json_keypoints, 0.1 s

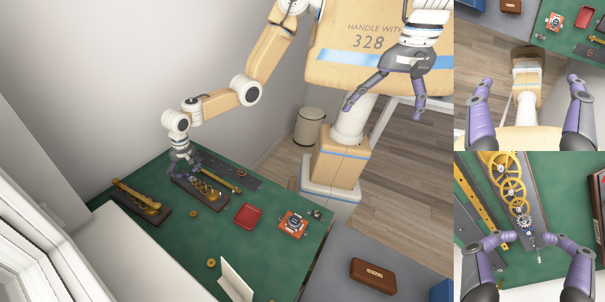R 352 -559 878, -1 0 -100, 73 -68 -1, 38, tips 0 -28 131, 0 27 131. L 283 -29 1191, 0 0 -100, 0 -100 0, 126, tips 0 75 146, 0 -74 147. Base. Camera 822 -237 1448, -73 -25 -64, -31 95 -2
{"right": {"points": [352.7, -559.1, 998.3, 331.0, -539.1, 878.4, 373.1, -578.4, 878.1], "thumb": [0.0, -27.6, 130.7], "index": [0.0, 26.6, 130.8]}, "left": {"points": [283.6, -29.3, 1310.7, 283.5, -102.2, 1190.6, 283.4, 43.9, 1190.8], "thumb": [0.0, 74.6, 146.0], "index": [0.0, -74.0, 146.6]}, "base": [0.0, 0.0, 0.000]}

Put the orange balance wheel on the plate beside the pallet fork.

{"right": {"points": [352.7, -557.4, 1006.3, 330.9, -537.4, 886.5, 373.2, -576.6, 886.2], "index": [0.0, 26.7, 130.7]}, "left": {"points": [283.5, -29.2, 1310.7, 283.5, -102.2, 1190.7, 283.4, 43.9, 1190.7]}, "base": [0.2, 0.1, 0.000]}
